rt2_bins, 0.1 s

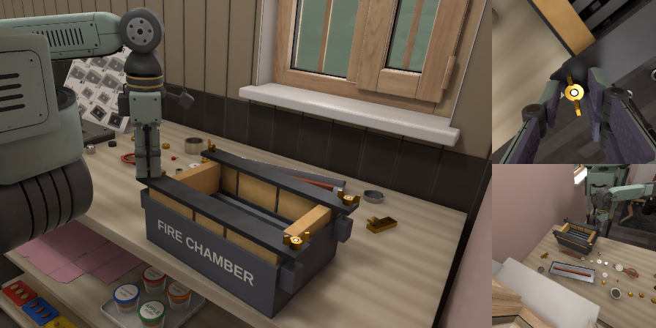R 503 111 156, 0 1 -100, -67 -74 -1, 26. Base. Camera 55 -408 463, 76 50 -41, 57 -82 6

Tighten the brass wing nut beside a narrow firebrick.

0 128 128 128 128 128 128 199 128 128 128
